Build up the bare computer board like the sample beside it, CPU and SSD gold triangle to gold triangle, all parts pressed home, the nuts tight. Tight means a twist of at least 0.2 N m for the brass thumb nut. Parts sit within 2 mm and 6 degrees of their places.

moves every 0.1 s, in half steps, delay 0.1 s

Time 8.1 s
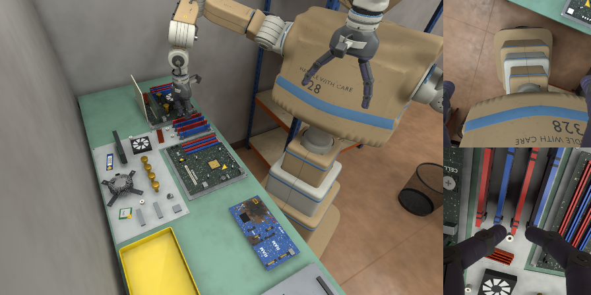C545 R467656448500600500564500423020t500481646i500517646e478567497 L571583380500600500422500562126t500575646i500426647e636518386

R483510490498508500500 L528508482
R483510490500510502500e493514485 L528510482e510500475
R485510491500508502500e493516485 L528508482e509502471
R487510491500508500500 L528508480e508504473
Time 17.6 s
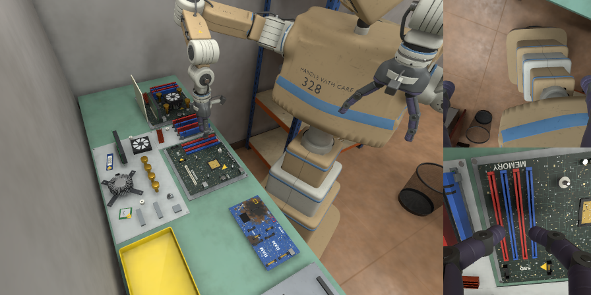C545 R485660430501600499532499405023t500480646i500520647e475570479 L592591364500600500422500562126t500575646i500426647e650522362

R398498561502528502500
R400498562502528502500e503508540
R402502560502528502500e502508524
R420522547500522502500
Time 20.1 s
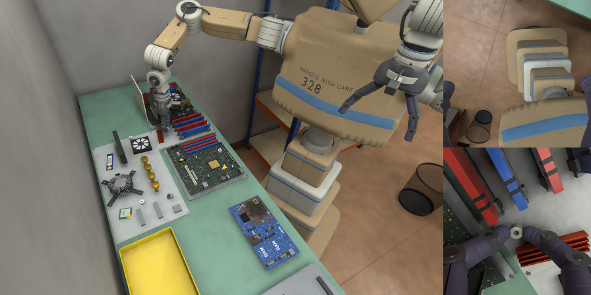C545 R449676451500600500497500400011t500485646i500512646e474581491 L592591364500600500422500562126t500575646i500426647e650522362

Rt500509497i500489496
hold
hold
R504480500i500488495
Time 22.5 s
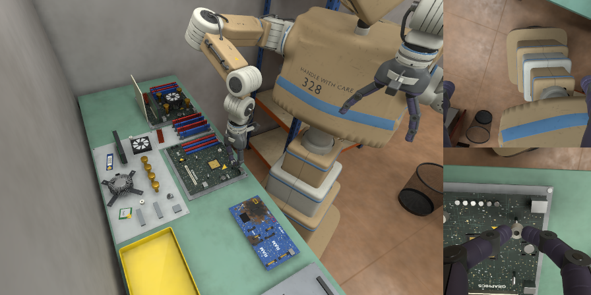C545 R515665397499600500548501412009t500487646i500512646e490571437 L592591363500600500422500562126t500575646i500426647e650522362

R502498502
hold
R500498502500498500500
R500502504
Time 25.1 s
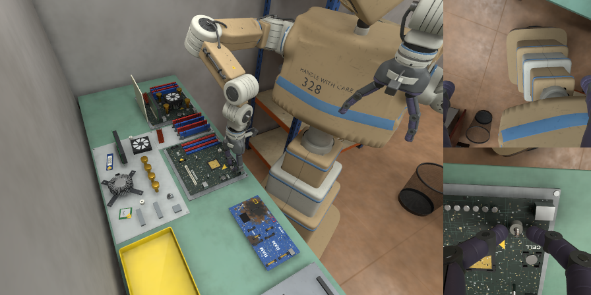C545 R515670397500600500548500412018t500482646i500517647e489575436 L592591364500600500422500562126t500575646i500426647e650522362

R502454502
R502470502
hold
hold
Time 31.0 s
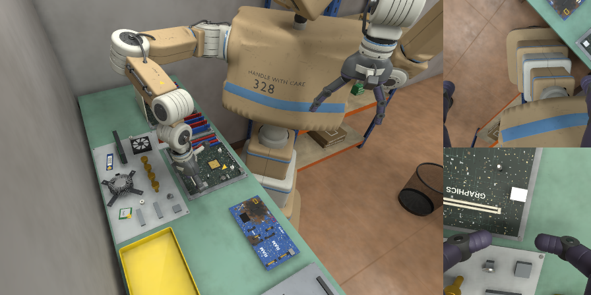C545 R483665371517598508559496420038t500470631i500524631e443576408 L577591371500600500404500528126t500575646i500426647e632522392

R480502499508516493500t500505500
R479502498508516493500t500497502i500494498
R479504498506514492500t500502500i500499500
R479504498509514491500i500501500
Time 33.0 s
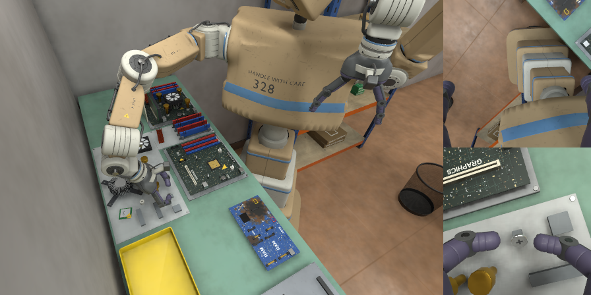C545 R464672368545586522519514403030t500476630i500523630e448587403 L577591371500600500404500528126t500575646i500426647e632522392

R499506502
R498504504503502499500
R498504504503502499500
R499504502
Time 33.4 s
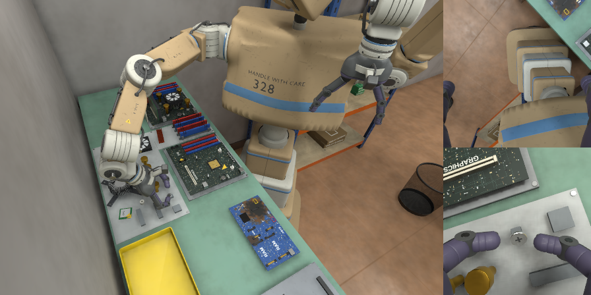C545 R464674368547586522517516403030t500476630i500523630e450589401 L577591371500600500404500528126t500575646i500426647e632522392

R501500503500502500500
hold
hold
hold
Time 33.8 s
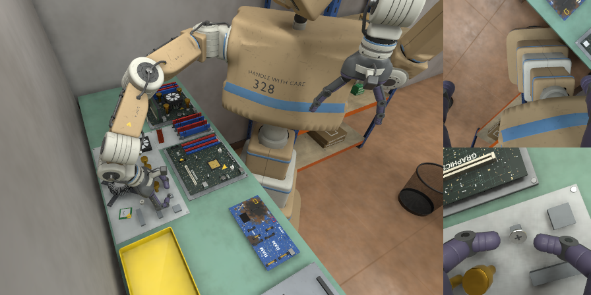C545 R463674367547585522516517403030t500476630i500523630e451590401 L577591371500600500404500528126t500575646i500426647e632522392

hold
hold
R504498506
hold
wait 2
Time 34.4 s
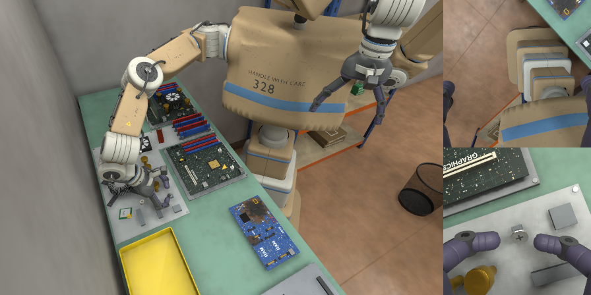C545 R463675368547585522516517403030t500476630i500523630e450590401 L577591371500600500404500528126t500575646i500426647e632522392

R505504503504500500500
R506512501508498502500
R504516500
R504514502t500505500i500495501
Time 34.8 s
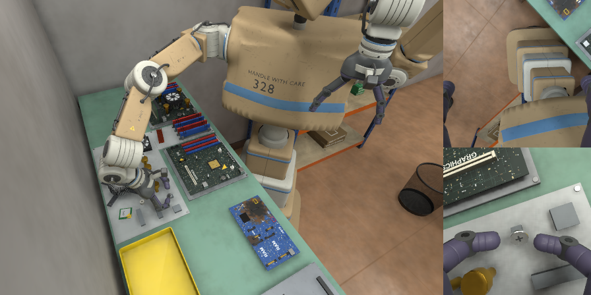C545 R463676368547585525516520403030t500476630i500523630e454592399 L577591371500600500404500528126t500575646i500426647e632522392

R503508504
Ri500495500
R503498504t500503500i500494500
Ri500495500
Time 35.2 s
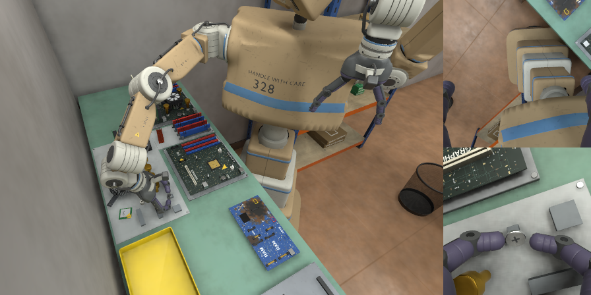C545 R464679367546585526517520404022t500481630i500519631e456594398 L577591371500600500404500528126t500575646i500426647e632522392

Rt500503500i500495500
Rt500503500i500494500
Rt500500499i500498499
Rt500501498i500496497
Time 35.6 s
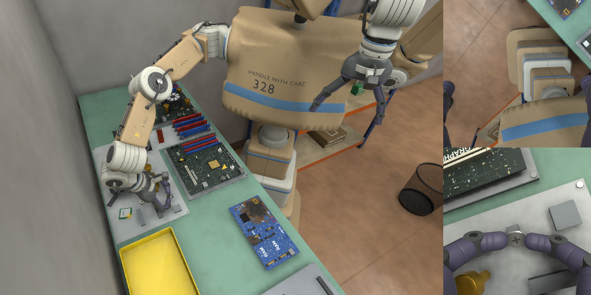C545 R464679367546585526517520404015t500483631i500514632e456594398 L577591371500600500404500528126t500575646i500426647e632522392

Rt500502497i500495496
Rt500504498i500495497
Ri500495498
Rt500503499
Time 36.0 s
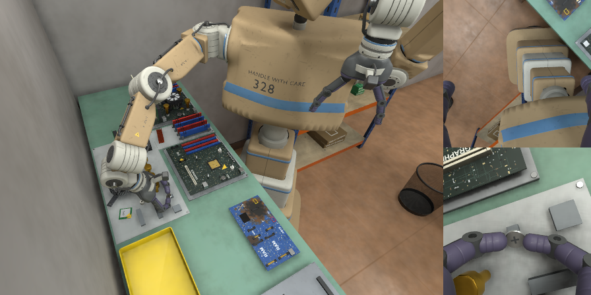C545 R464679367546585526517520404014t500483629i500513630e456594398 L577591371500600500404500528126t500575646i500426647e632522392

hold
hold
R503490504
R504480505
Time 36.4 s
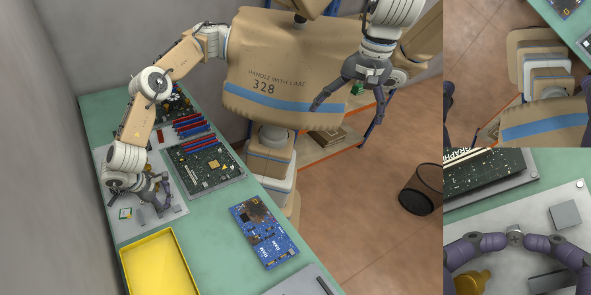C545 R463679367546585526517520404014t500483630i500513630e456594398 L577591371500600500404500528126t500575646i500426647e632522392

R512466508496500503500
R524458515495496504500
R542460524491490509500e442454542
R560468531486486515500e433460551
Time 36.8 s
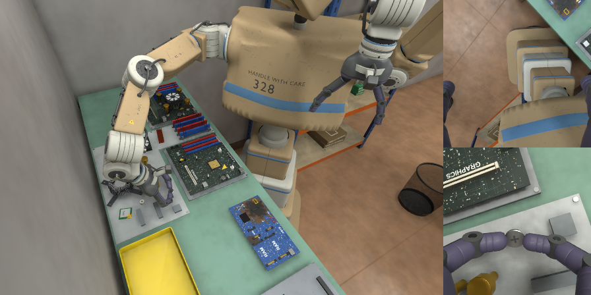C545 R466672369544587525518518403014t500483630i500513630e451589400 L577591371500600500404500528126t500575646i500426647e632522392

R577474535481484519500e449474541
R593482541476480524500
R606490548475476527500
R611494550476474528500
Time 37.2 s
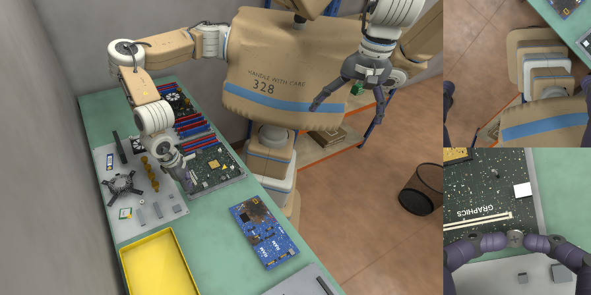C545 R483668376526595515529507404014t500483630i500513630e440582410 L577591371500600500404500528126t500575646i500426647e632522392

R608500549479474527500e565478448
R601508548482476527500e591472437
R581516539486482522500e595484443
R550524526493488514500
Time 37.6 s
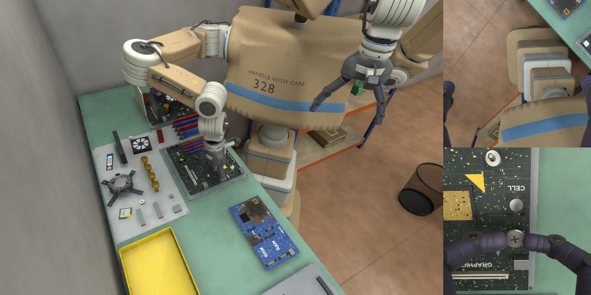C545 R504670385505600503545500411014t500483630i500513630e452578400 L577591371500600500404500528126t500575646i500426647e632522392

R521522511496494507500
R506512505
hold
hold
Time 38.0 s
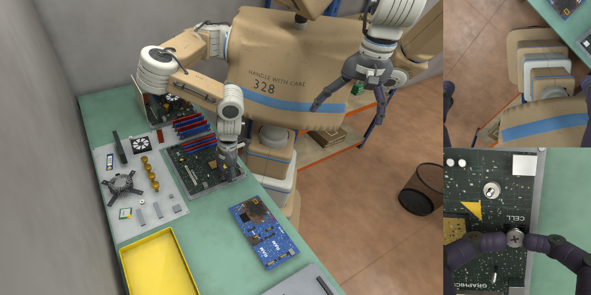C545 R508674387499600500548501412014t500483630i500513630e463580395 L577591371500600500404500528126t500575646i500426647e632522392

hold
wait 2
R498498499
hold
hold
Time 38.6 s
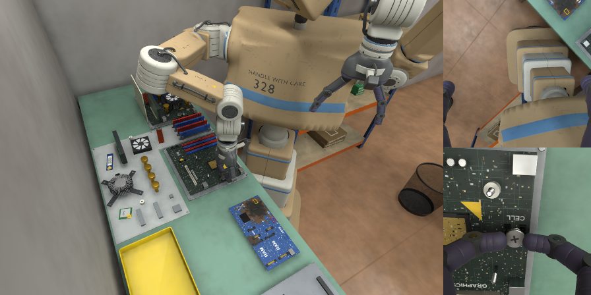C545 R508674387500600500548500412014t500483630i500513630e462580395 L577591371500600500404500528126t500575646i500426647e632522392

hold
R499500502
R496502503498502499500
R496504503
R499506502
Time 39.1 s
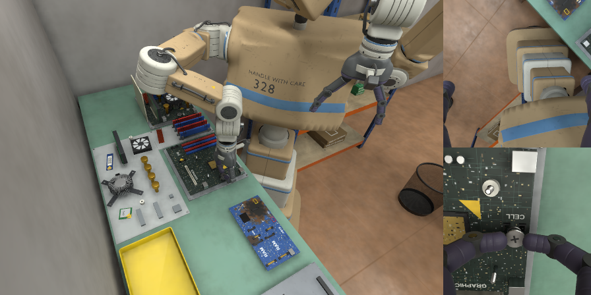C545 R508674387500600500548500412014t500483630i500513630e462580395 L577591371500600500404500528126t500575646i500426647e632522392

R501506503
R501506503
hold
hold
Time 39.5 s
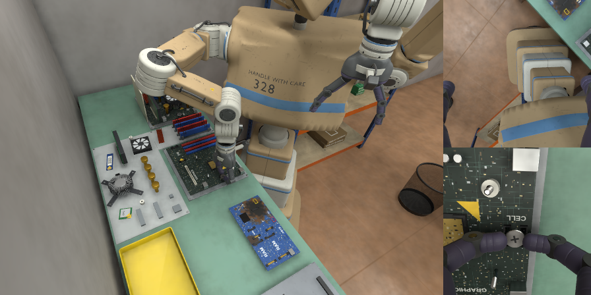C545 R508676387500600500547500412014t500483630i500513630e462581395 L577591371500600500404500528126t500575646i500426647e632522392

hold
R501504503t500510495i500486492
R501512503t500519488i500474481
R501518503t500523484i500468474
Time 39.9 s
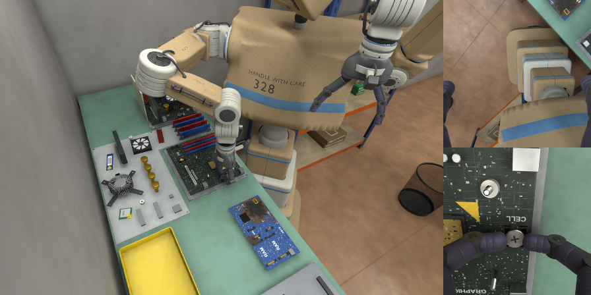C545 R508676387500600500547500412014t500483630i500513630e462582395 L577591371500600500404500528126t500575646i500426647e632522392

R501522503i500467473
hold
Rt500523485i500466473
R501508503
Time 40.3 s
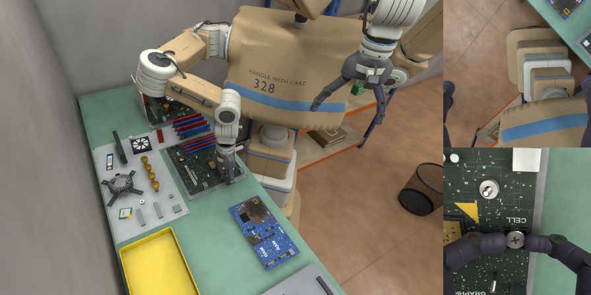C545 R508677387500600499547499412014t500483628i500514629e461583395 L577591371500600500404500528126t500575646i500426647e632522392

R501498503t500524484i500466472
R501496503t500525483i500465470
hold
Rt500525481i500465467
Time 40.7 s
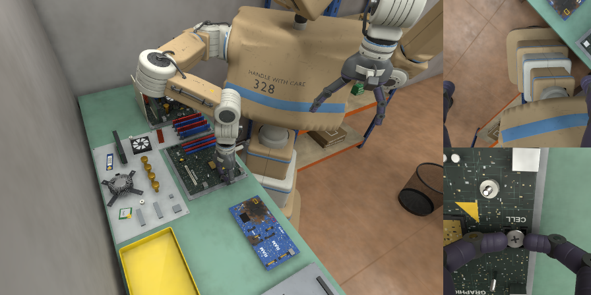C545 R508677387500600500547500412013t500483630i500513630e461582395 L577591371500600500404500528126t500575646i500426647e631522392

Rt500525479i500464465
Rt500520485i500470475
Rt500508496i500487494
Rt500499500i500501500
R501498503t500497500i500503500
Rt500495500i500506500
Rt500494500i500509500
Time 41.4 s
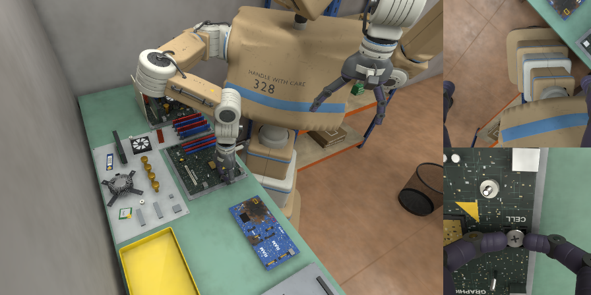C545 R508676387500600500547500412014t500483630i500513631e462582395 L577591371500600500404500528126t500575646i500426647e632522392

Rt500497500i500508500
Rt500501500i500504500
R502496501i500501500
R501482503t500501500i500499500
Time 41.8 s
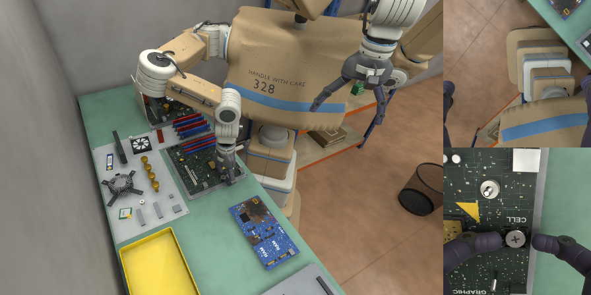C545 R508676387500600500547500412027t500478630i500522631e462582395 L577591371500600500404500528126t500575646i500426647e632522392

R496468500500496500500
R467460490500480500500i500499500
R437462479500462500500i500499500
R413474469500446500500e439470540
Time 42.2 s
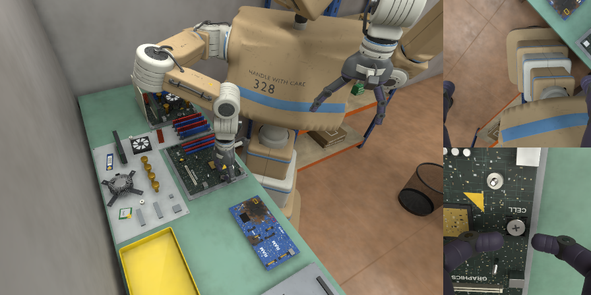C545 R505671386500600500553500415025t500479630i500521631e459578397 L577591371500600500404500528126t500575646i500426647e632522392

R398488463500436500500e439478545
R392496460500432500500
R390498459499432502500
R390496459499432502500
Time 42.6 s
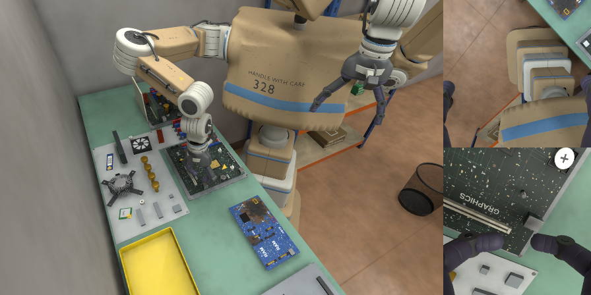C545 R484668378501600500584499445025t500479630i500520631e446574406 L577591371500600500404500528126t500575646i500426647e632522392

R390496459499430502500
R392498460499430502500
R396500462499432502500
R402510463498436504500e497520496
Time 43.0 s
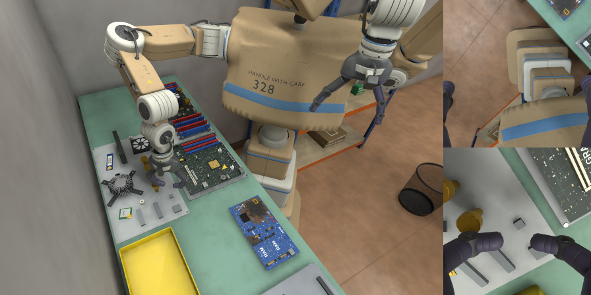C545 R461668369501600500600499491025t500479630i500520631e439573412 L577591371500600500404500528126t500575646i500426647e632522392

R419522470498446504500e501534489
R447532482499464502500
R476532490499482502500
R496518498
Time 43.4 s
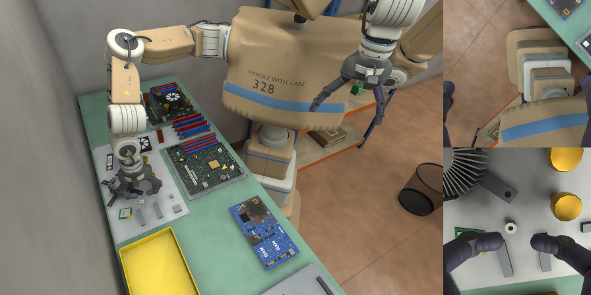C545 R443673363501600501596499529025t500479630i500520631e439578411 L577591371500600500404500528126t500575646i500426647e632522392

R502506501499498502500
R504498502
hold
hold
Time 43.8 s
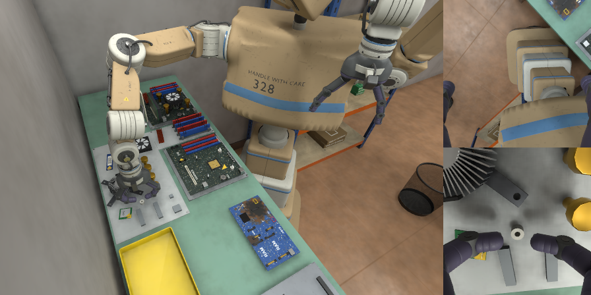C545 R442676362500600500595500532025t500479630i500520631e439580411 L577591371500600500404500528126t500575646i500426647e632522392

hold
R504496502
hold
R504496502
R504496502
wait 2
R502506501
R502514501
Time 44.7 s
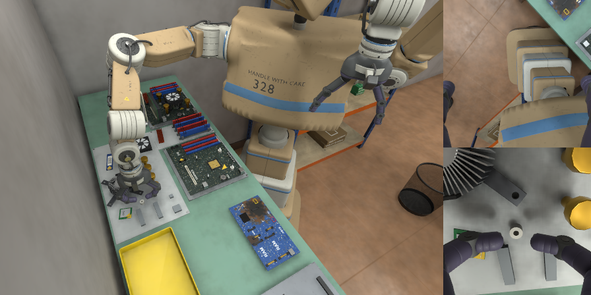C545 R443676362500600500595500532025t500479630i500520631e439579411 L577591371500600500404500528126t500575646i500426647e632522392

R502518501
R504516502t500505500i500495500
R504508502
Ri500495500
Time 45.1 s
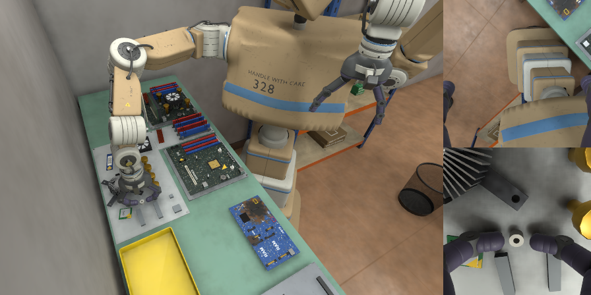C545 R443680362500600500595500532020t500482630i500518631e440582410 L577591371500600500404500528126t500575646i500426647e632522392

Rt500503500i500495500
Ri500495500
Rt500503500i500495500
Rt500499500i500499500
